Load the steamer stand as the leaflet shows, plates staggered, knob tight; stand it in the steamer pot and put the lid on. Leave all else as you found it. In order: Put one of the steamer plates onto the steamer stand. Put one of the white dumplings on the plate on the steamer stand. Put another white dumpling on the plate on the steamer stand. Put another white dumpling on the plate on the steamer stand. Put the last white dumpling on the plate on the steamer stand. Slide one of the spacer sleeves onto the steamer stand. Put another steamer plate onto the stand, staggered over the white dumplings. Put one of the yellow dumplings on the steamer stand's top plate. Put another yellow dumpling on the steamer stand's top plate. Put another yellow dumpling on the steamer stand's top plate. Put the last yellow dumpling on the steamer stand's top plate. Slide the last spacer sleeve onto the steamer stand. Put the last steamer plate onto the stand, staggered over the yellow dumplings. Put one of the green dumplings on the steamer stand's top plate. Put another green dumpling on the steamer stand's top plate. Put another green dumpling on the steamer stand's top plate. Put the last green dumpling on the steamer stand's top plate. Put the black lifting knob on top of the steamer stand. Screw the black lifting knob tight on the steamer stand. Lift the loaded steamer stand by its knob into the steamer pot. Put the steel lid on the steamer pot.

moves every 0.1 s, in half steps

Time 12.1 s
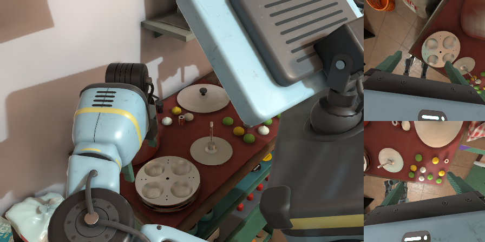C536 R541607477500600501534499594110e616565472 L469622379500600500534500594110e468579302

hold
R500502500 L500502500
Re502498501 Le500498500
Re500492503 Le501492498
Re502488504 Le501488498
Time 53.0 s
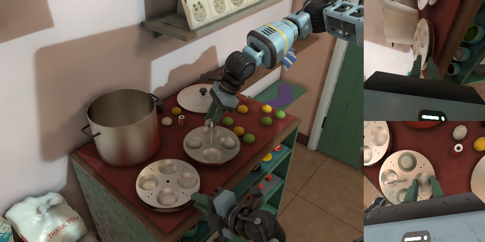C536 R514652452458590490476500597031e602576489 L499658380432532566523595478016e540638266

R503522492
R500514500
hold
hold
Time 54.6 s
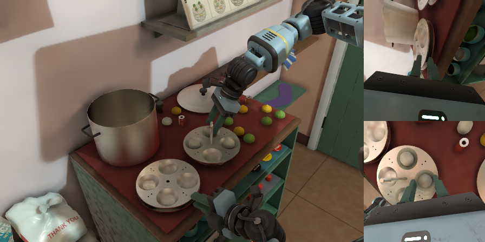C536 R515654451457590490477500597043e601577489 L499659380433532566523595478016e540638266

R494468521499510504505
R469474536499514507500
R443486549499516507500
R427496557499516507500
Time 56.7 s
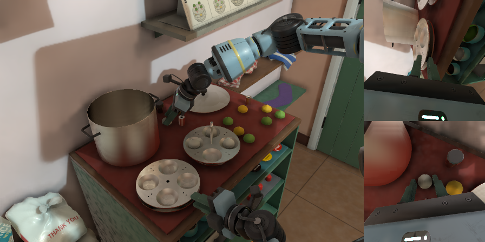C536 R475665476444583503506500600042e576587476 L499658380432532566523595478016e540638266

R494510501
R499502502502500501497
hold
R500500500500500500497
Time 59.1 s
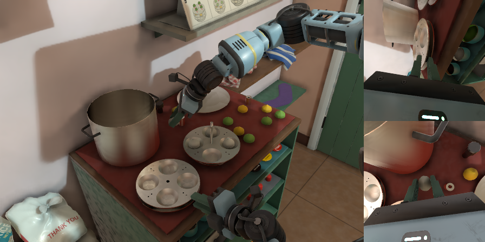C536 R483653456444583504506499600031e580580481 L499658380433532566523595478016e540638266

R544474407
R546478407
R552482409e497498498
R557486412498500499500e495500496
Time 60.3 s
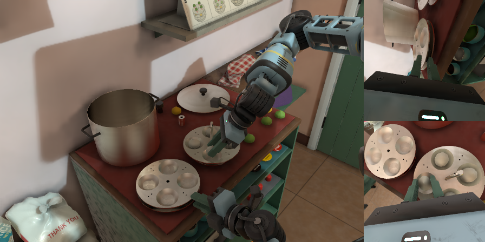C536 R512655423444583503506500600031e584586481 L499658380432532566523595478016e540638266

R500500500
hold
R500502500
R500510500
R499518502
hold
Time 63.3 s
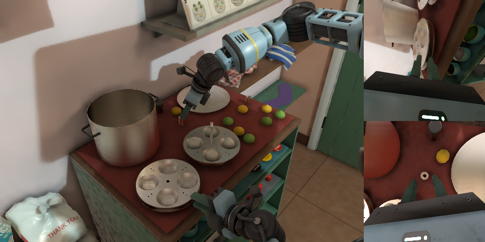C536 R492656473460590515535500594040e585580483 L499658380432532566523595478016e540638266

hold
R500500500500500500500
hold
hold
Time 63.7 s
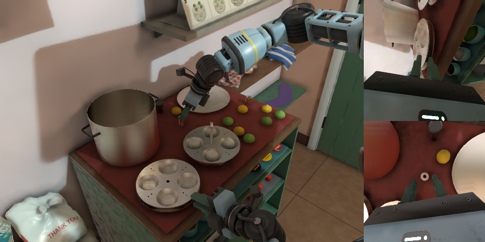C536 R492657473460590515535500594040e584581483 L499658380432532566523595478016e540638266

R499508502
R496518505
R489528507e485508490
R484534508e480510487
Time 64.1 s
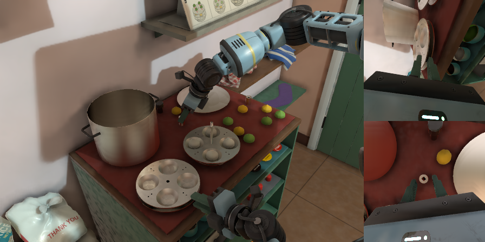C536 R490661474460590515535500594040e583582482 L499658380432532566523595478016e540638266

R485530503
R492524504
R496510502
hold
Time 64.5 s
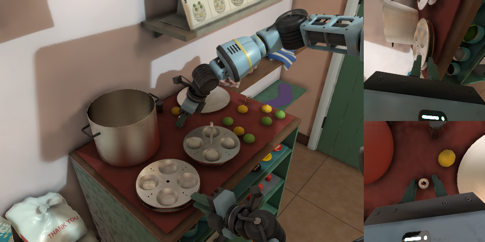C536 R489665475460590515535500594040e580584480 L499658380432532566523595478016e540638266

hold
R500500500500500500460
hold
hold
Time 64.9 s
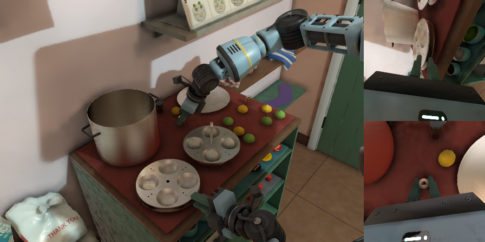C536 R489665475460590515535500594020e580584480 L499658380432532566523595478016e540638266

hold
R500498500
R500488500
R501472498
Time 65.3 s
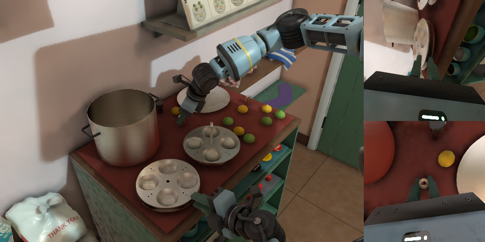C536 R489664475460590515535500594020e580584480 L499658380432532566523595478016e540638266

R507452488
R517436475
R526428457
R538432443e523464516
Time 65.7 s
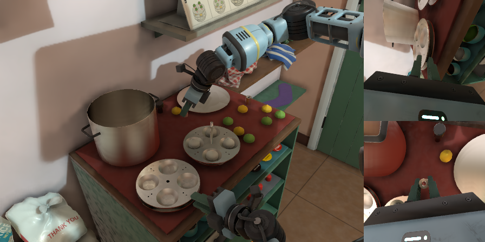C536 R493650468459590515535500594020e584578483 L499658380432532566523595478016e540638266

R544438432
R546440429
R547444428
R547448425
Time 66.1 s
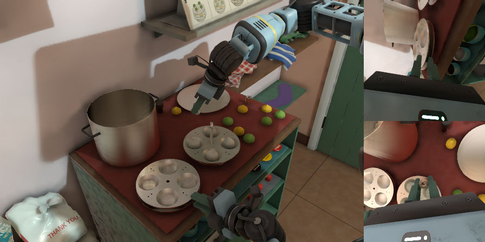C536 R503637453459590516535500594020e588573485 L499658380432532566523595478016e540638266

R546454426
R545460431e492480497
R538478443
R525496459
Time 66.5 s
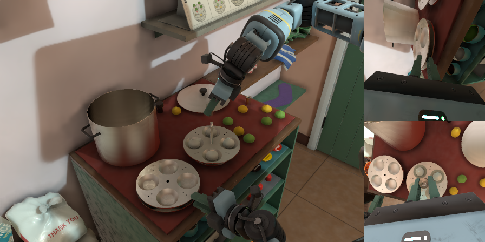C536 R512630439459590516535500594020e588569485 L499658380432532566523595478016e540638266

R513514477
R503520492498500499500
R501516498
hold
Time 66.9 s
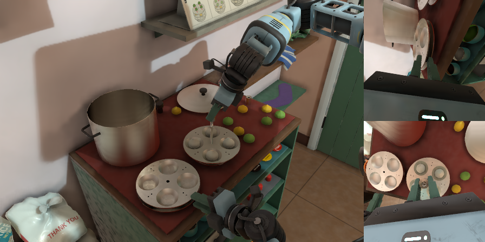C536 R513633437460590515535500594020e587571485 L499658380432532566523595478016e540638266

hold
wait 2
R501502498
R501506498
R501508498
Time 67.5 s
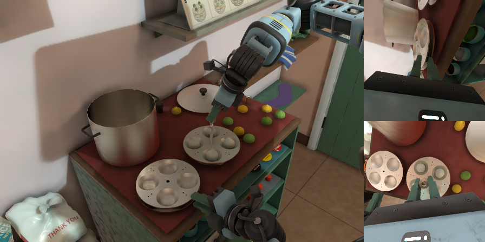C536 R513634437460590515535500594020e587571484 L499658380432532566523595478016e540638266

R500508500
R500508500
R500508500
R500508500
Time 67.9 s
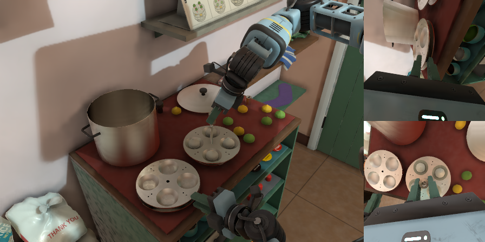C536 R513635437459590515535500594020e586572484 L499658380432532566523595478016e540638266

R500508500
R501510498
R500508500
hold
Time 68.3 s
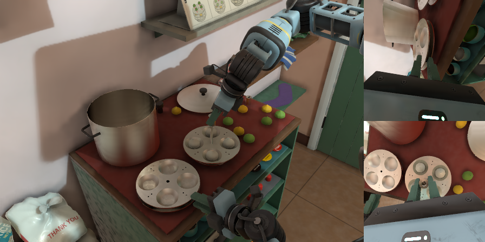C536 R513637437460590515535500594020e586573484 L499658380432532566523595478016e540638266

hold
hold
R501506498
R501514498
R501528498
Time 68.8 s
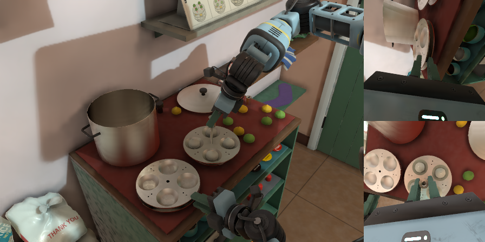C536 R513639437459590515535500594020e586574484 L499658380432532566523595478016e540638266

R501540498
R501548498e495516496
R501550498e494518495
R501550498e494520495
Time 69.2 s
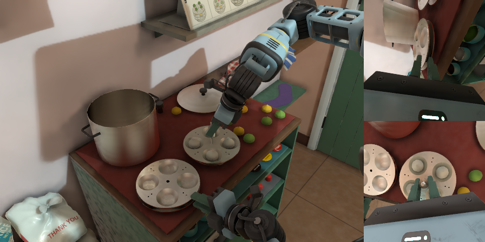C536 R513650437459590516535500594020e585578483 L499659380432532566523595478016e540638266

R501546498
R501532498
R501520498
hold
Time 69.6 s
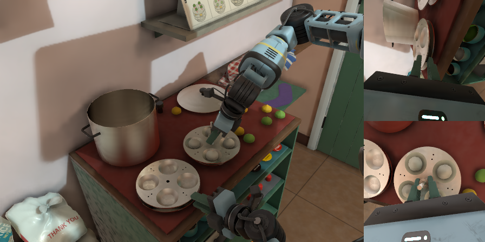C536 R513656437459590516535500594020e584581482 L499658380432532566523595478016e540638266

R501502498500500500516
hold
hold
hold
R500498500
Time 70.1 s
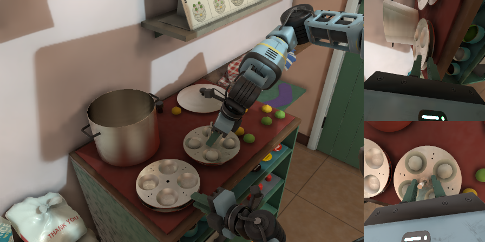C536 R513656437459590516535500594036e584582482 L499658380432532566523595478016e540638266

R504490498
R510478497498500499500
R520462498497502495500
R532450502496502489500
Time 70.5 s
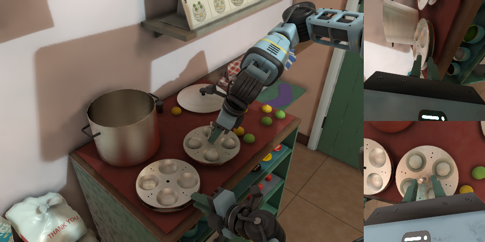C536 R516651436461591515536500593036e586579483 L499658380432532566523595478016e540638266

R543446519492504481500
R552448541488506473500
R551452561488508470500
R544456576490508471500e559468519
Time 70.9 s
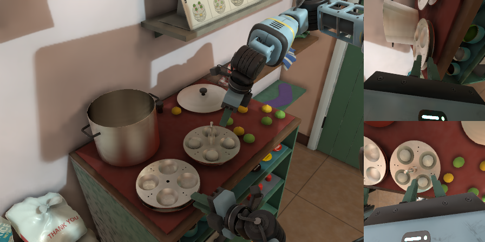C536 R526640444478597509540501592036e596572488 L499658380432532566523595478016e540638266

R538458584490506474500e553472514
R534460586490504477500e548480510
R530464581492504481500e542488508
R525468571494504485500e530490504
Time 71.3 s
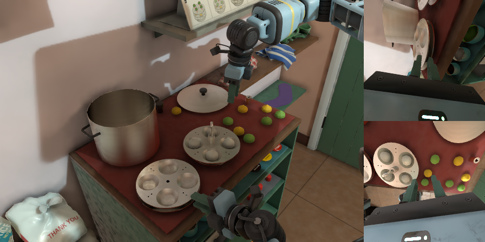C536 R534631462494600502543501590036e607568490 L499658380432532566523595478016e540638266

R517478552496504489500
R511486532499502494500
R506496515
hold
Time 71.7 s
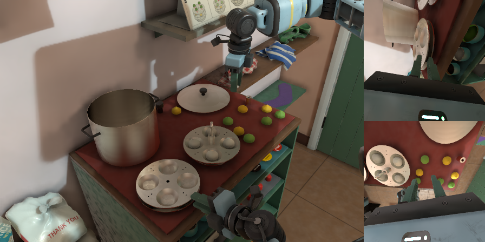C536 R537628470500600500544500590036e611567491 L499659380432532566523595478016e540638266

hold
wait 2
L495500503
L488500508
L483500515
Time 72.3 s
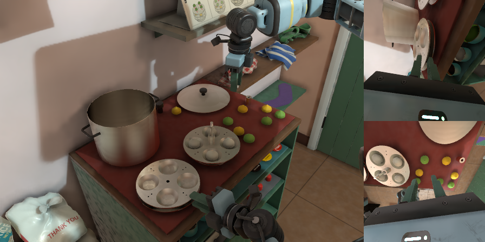C536 R537628470500600500544500590036e611567491 L498658381432532566523595478016e539638267

L481500518
L479500519
L481500521
L483502518
